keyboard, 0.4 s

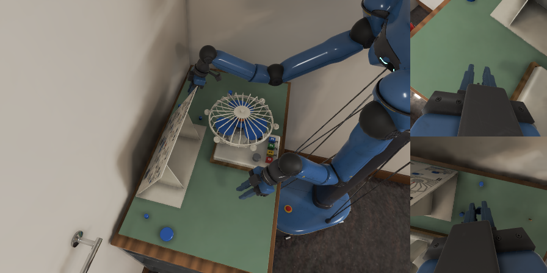R -66 871 857, -35 93 -5, -14 0 99, 15. L 141 900 361, -63 77 -14, -21 0 98, 23. Base. Camera 1806, 0 82 57, 100 0 0

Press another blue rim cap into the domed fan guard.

R> d43 r68 s77 q11 j5 x15
